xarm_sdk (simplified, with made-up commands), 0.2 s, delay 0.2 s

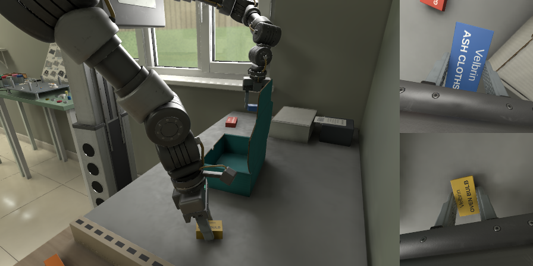R 486 -364 819, 26 9 -96, 32 -95 0, 32. L 487 250 927, -7 5 -100, 97 25 -5, 53. Base. Camera 625 -751 1224, -34 86 -39, 94 35 -3
right.set_servo_cartesian([486.2, -364.0, 818.8, -179.9, -15.7, 18.8])
right.set_gripper_position(250)
left.set_servo_cartesian([487.0, 249.7, 927.4, -177.0, -3.7, 104.2])
left.set_gripper_position(410)
base.move(0.0, 0.0, 0.0)

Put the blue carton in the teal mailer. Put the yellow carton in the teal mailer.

right.set_servo_cartesian([486.7, -364.6, 818.7, -180.0, -15.7, 18.8])
right.set_gripper_position(230)
left.set_servo_cartesian([482.3, 140.2, 928.0, -183.4, -4.1, 52.5])
left.set_gripper_position(395)
base.move(-0.1, 0.0, 0.0)
